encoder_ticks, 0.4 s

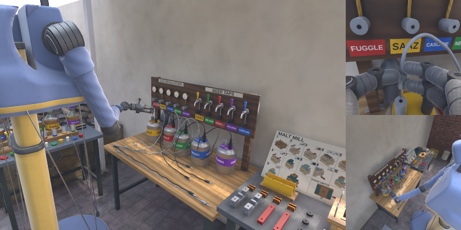R joints 22 -7 -64 76 70 -29 95, 837 193 295, 96 -14 -23, -15 -99 -2, 4, tips 0 -16 160, 15 7 161, -15 14 161. Torso joints 938. Base. Camera -210 -1355 845, 61 73 -31, 77 -63 2
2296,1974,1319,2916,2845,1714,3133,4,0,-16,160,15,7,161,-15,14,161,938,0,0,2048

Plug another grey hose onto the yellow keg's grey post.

2295,1974,1319,2911,2842,1717,3137,0,0,8,142,15,-13,148,-15,-7,148,938,0,0,2048
